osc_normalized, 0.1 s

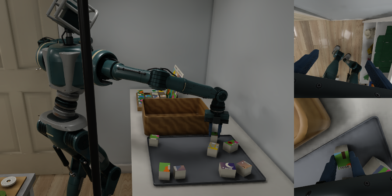R 272 -742 41, -1 -1 -100, 39 -92 0, 29. L 379 263 191, 0 0 -100, 42 -91 0, 110. Base. Camera -786 -1079 630, 76 54 -35, 58 -81 1

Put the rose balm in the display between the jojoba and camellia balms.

[-0.001, 0.000, 0.079, 0.000, 0.000, 0.000, 0.51, 0.000, 0.000, 0.000, 0.000, 0.000, 0.000, -1.00, 0.000, 0.000, 0.000]
